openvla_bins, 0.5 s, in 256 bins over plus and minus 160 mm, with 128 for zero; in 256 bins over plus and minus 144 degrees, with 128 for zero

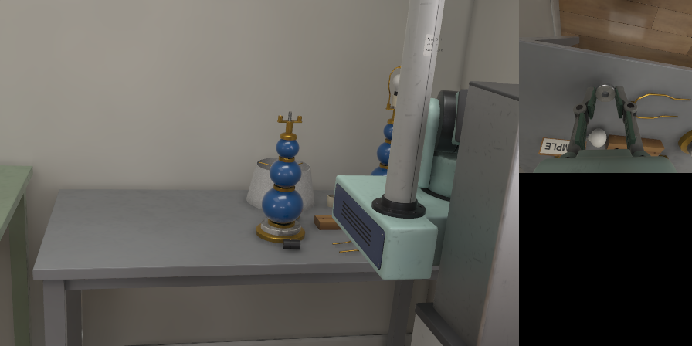R 423 170 1752, -7 95 29, -92 5 -39, 31. Base. Camera 1412, 7 -96 -29

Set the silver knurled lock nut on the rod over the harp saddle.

79 29 119 133 113 123 0 128 128 128
